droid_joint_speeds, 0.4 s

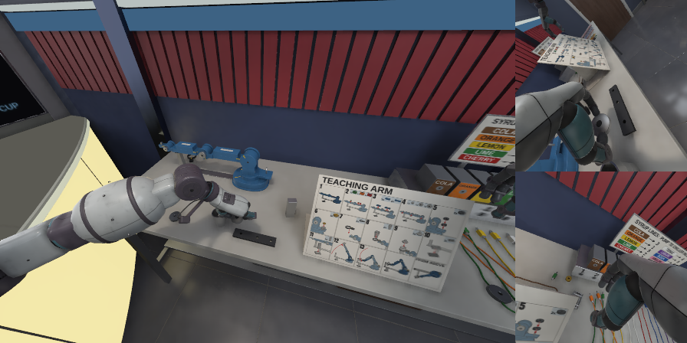R joints 111 101 -88 117 64 -68 51, 538 -641 1112, -1 0 -100, 86 -50 -1, 54, tips 21 21 153, 30 95 154, 5 96 154. L joints 66 54 -58 122 72 -58 -40, 582 102 937, 32 1 -95, 3 100 2, 24, tips 24 -27 133, 26 -88 135, 9 -56 79. Torso joints 502. Base. Head 3 39. Camera 186 5 1482, 78 4 -63, 5 -100 0

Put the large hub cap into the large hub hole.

[0.00, 0.00, 0.00, 0.00, 0.00, 0.00, 0.00, 0.54, 0.000, 0.000, 0.000, 0.000, 0.000, 0.000, 0.000, 0.000, 0.000, 0.00, 0.01, -0.02, -0.01, -0.38, 0.32, -0.33, 0.92, 0.000, 0.000, 0.000, 0.000, 0.000, 0.000, 0.000, 0.000, 0.000, 0.002, 0.000, 0.000, 0.000, 0.00, 0.00]
